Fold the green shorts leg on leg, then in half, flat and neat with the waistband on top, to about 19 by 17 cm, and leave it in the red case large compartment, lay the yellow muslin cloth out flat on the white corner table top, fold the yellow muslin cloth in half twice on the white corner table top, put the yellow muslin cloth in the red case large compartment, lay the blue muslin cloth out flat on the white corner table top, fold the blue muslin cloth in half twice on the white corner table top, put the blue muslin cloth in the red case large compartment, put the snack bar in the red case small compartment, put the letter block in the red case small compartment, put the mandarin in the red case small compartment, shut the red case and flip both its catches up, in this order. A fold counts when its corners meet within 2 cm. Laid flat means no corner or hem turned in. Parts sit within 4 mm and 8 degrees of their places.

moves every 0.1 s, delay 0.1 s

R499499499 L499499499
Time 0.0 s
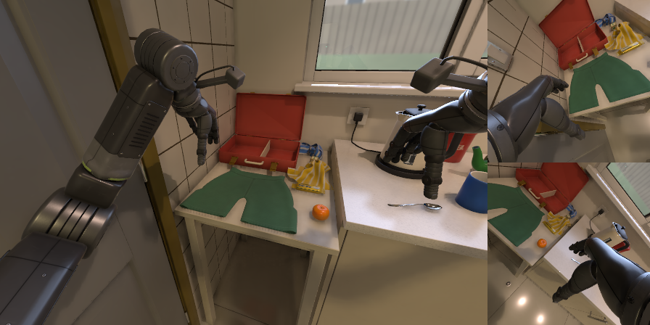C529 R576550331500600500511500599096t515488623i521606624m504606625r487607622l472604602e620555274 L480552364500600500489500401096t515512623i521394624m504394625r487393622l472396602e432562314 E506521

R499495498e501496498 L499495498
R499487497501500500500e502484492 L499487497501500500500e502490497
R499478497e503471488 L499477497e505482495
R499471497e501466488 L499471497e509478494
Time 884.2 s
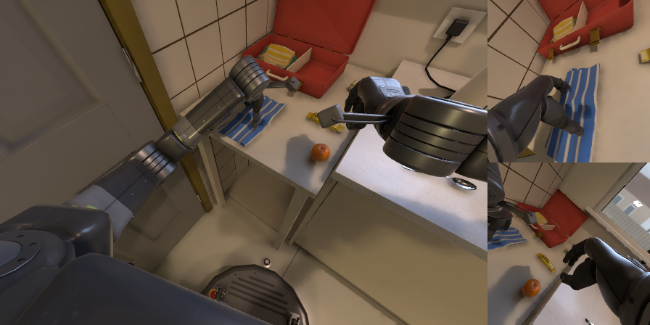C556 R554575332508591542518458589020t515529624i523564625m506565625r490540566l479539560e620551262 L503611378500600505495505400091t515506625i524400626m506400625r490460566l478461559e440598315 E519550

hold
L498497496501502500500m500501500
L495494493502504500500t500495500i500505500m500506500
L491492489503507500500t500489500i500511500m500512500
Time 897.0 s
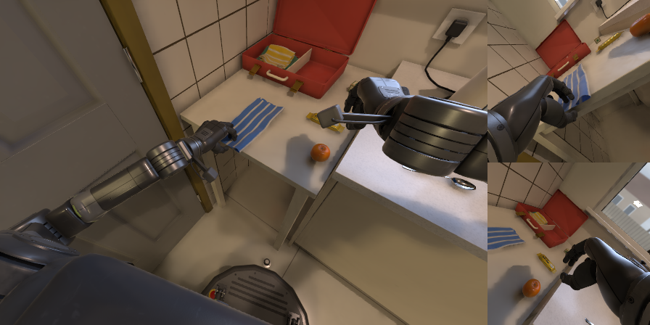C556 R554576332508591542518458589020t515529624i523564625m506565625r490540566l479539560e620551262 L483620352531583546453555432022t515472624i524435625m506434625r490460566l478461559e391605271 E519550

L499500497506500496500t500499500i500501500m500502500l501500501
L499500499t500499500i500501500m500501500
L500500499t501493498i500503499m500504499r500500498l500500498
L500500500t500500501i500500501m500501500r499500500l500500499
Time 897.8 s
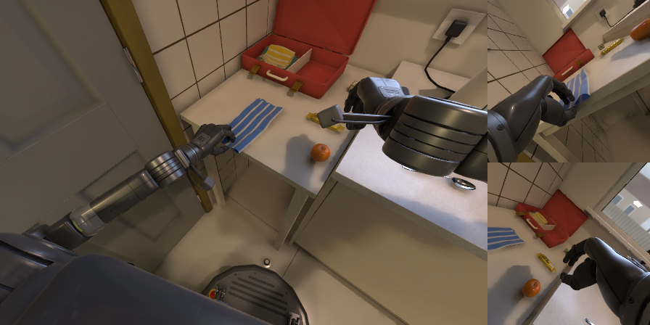C556 R554576332508591542518458589020t515529624i523564625m506565625r490540566l479539560e620551262 L483620352534579550455561435013t516465623i523438625m506437625r490460565l479461558e391608267 E519550

hold
hold
L501498500t500496500i500502500m500503500
L501497501t500493500i500505500m500505500
L501496501m500505500
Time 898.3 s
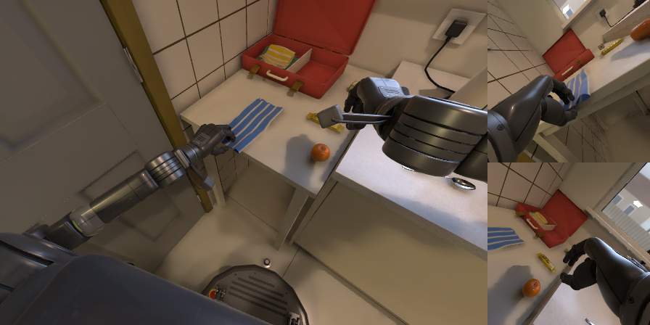C556 R554576332508591542518458589020t515529624i523564625m506565625r490540566l479539560e620551263 L483620352534580550455561435015t515468625i524438625m506438626r490460566l478461560e391608267 E519550

L501496500t500494500i500505500m500506500
L500496499t500494500i500505500m500506500
L500496498t500494499i500505500m500506499
Lt500499499i500506500m500507499
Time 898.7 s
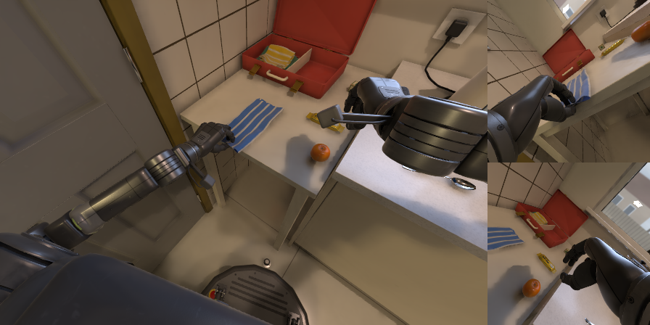C556 R554576332508591542518458589020t515529624i523564625m506565625r490540566l479539560e620551262 L483619352534580550455561435002t515461625i524444626m506444626r490460566l478461560e391607268 E519550

L500498499i500507499m500507499
Li500508498m500507499
Lt500496499i499504499m500502499
Lt500489497i498504498m499504497r500500499l501500499
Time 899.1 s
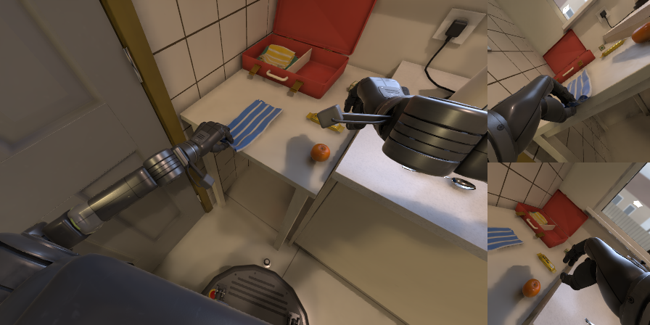C556 R554576332508591542518458589020t515529624i523564625m506565625r490540566l479539560e620551262 L482618352534579550455561435001t515464625i525449626m507448627r490460566l478461560e391607268 E519550

Lt501482494i497507497m499507495r500500497l501500497
Lt502479492i497509496m499509494
Lm499509495r500500497l501500497
Lr500500497
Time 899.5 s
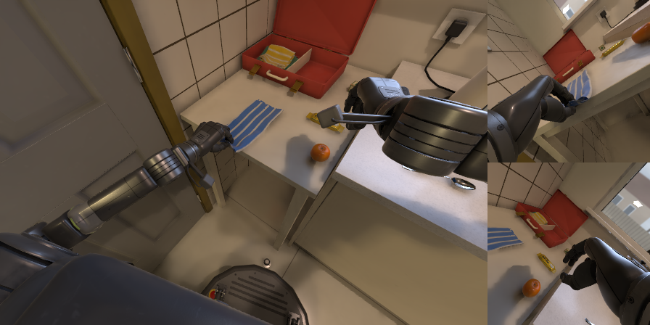C556 R554576332508591542518458589020t515529624i523564625m506565625r490540566l479539560e620551262 L482618352534579550455561435000t515462625i524447626m506448625r490460563l479461557e391607268 E519550

Lt502481493l500500498
Lr500500497l500500498
Ll500500498
Lr500499497l500499498
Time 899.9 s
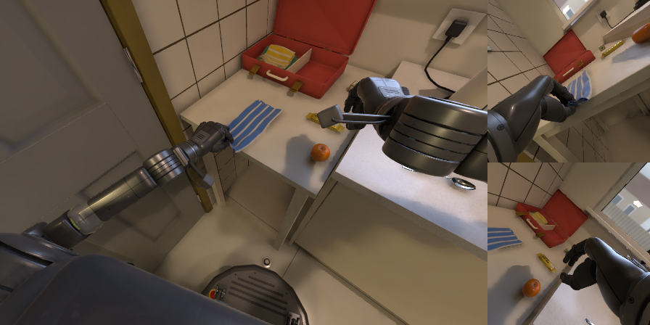C556 R554576332508591542518458589020t515529624i523564625m506565625r490540566l479539560e620551262 L482618352534579550455561435000t515461625i524447626m506448625r490460559l479461554e391607268 E519550

Ll500499498
Lr500499498
Lr500499499l500499499
L501499500
L502496501499500501500r499499499l500499499
L503493503498500502500r499499499
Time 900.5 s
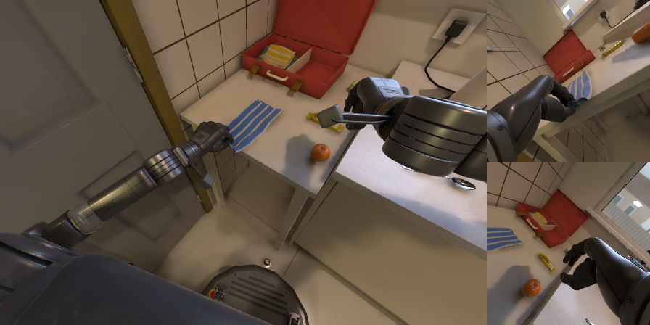C556 R554576332508591542518458589020t515529624i523564625m506565625r490540566l479539560e620551262 L483618352534580550455561435000t515461625i524447626m505449625r490459557l478459551e391607269 E519550

L504490504497500502500r500499499
L505487505496500503500r500499499
L506486506495500503500
L507486507496500503500
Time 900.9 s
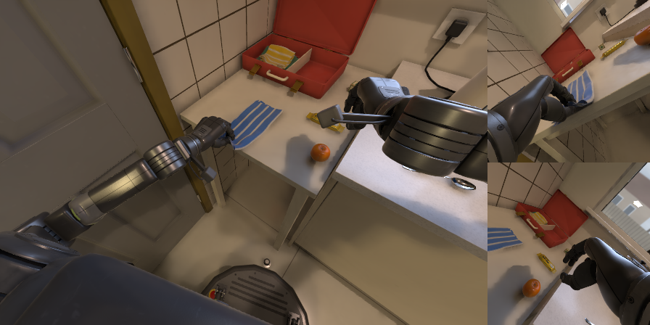C556 R554576332508591542518458589020t515529624i523564625m506565625r490540566l479539560e620551262 L484614353531583546453556432000t515461624i523448626m505449625r490458556l478458551e391604276 E519550

L507487508496501503500
L508487508496501503500
L508486508496501503500
L509487508496501503500
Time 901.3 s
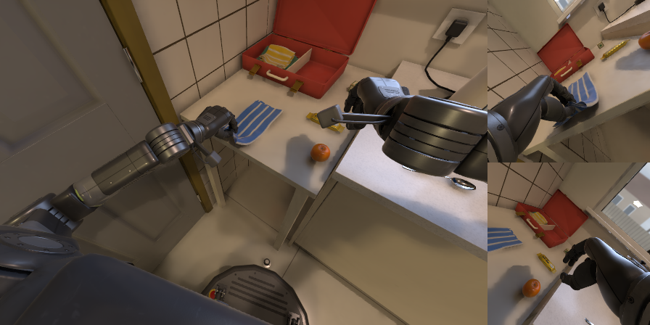C556 R554576332508591542518458589020t515529624i523564625m506565625r490540566l479539560e620551262 L487609357528587541450550429000t515461624i523448626m505449625r490457556l478458551e394601285 E519550

L508488509496500503500
L508489509496500503500
L508488509496500503500
L509489510496501503500
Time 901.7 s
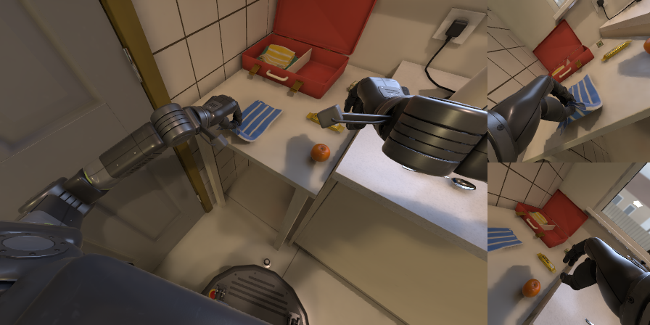C556 R554576332508591542518458589020t515529624i523564625m506565625r490540566l479539560e620551262 L490605360525590535448543426000t515461624i523448626m505449625r490457556l478458551e399599294 E519550

L509489509496501503500
L509490510496500503500
L510489510496500503500
L510490510496500503500
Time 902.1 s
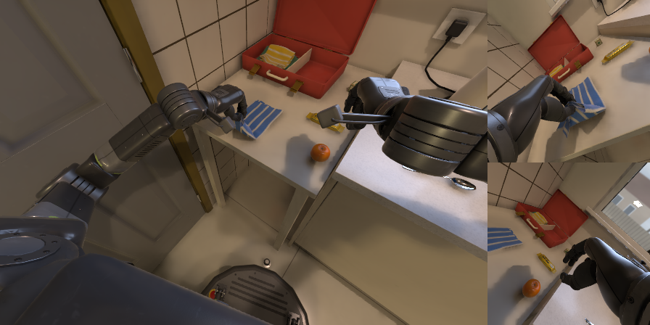C556 R554576332508591542518458589020t515529624i523564625m506565625r490540566l479539560e620551262 L493601365521593530446536424000t515461624i523448626m505449625r490457556l478458551e406597301 E519550

L510490510496501503500
L509491510496501503500
L510492511496500503500
L510494511496500504500
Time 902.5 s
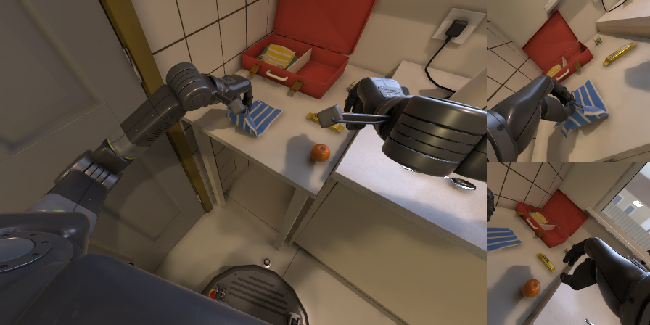C556 R554576332508591542518458589020t515529624i523564625m506565625r490540566l479539560e620551262 L497598370517596523444529423000t514461624i523448626m505449625r490457556l478458551e413594308 E519550

L510496511496500503500
L510499511496501503500
L510501511496500503500
L510503510497500503500
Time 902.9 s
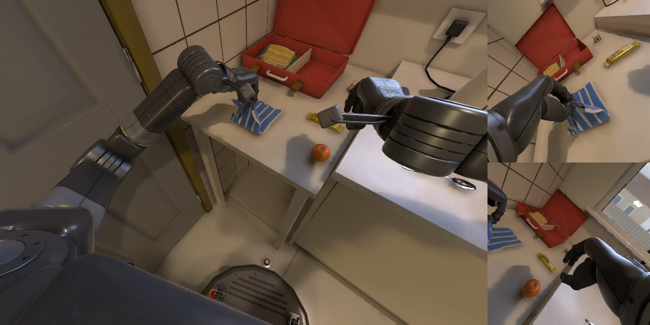C556 R554576332508591542518458589020t515529624i523564625m506565625r490540566l479539560e620551262 L501598374513598518442522421000t514461624i523448626m505449625r490457556l478458551e420592313 E519550

L510504510497500503500
L510505510497501502500
L510506510497501502500
L509507510497500502500
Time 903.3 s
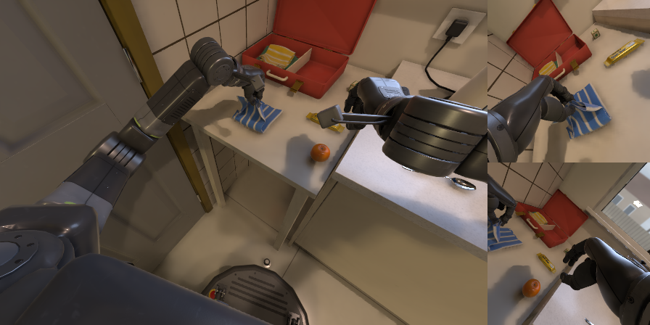C556 R554576332508591542518458589020t515529624i523564625m506565625r490540566l479539560e620551262 L505600378510599513441516421000t514461624i523448626m505449625r490457556l478458551e426591316 E519550

L509507509497500503500
L508507509
L508508508498501502500
L507509508
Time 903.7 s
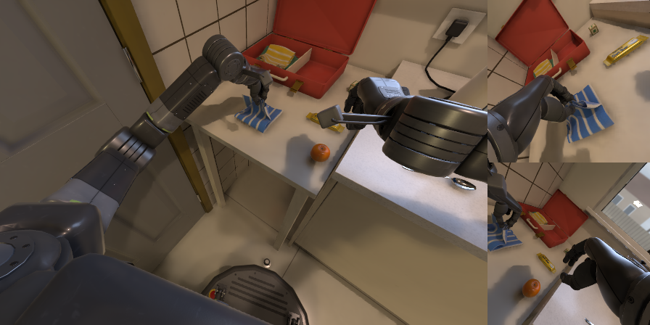C556 R554576332508591542518458589020t515529624i523564625m506565625r490540566l479539560e620551262 L508604383506599508440510421000t514460624i523448626m505449625r490457556l478458551e431589318 E519550

L508509508498500501500
L507509508498500501500
L507509507499501502500
L505508505499501502500
